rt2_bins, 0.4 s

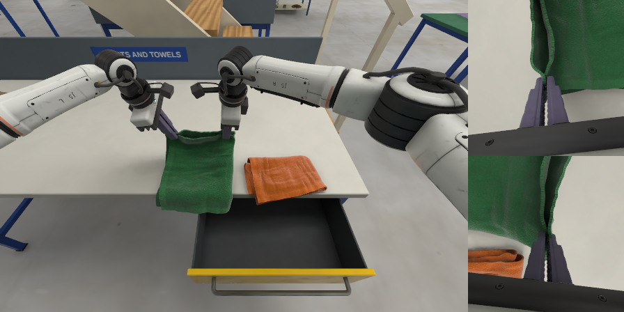R 612 26 929, 25 12 -96, 97 0 25, 5. L 611 201 928, 25 -17 -95, -97 0 -26, 5. Base. Head 0 49. Camera 148 0 1356, 65 0 -76, 0 -100 0

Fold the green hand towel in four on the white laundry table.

0 134 128 121 128 124 128 255 133 128 122 128 126 127 255 128 128 128 128 128
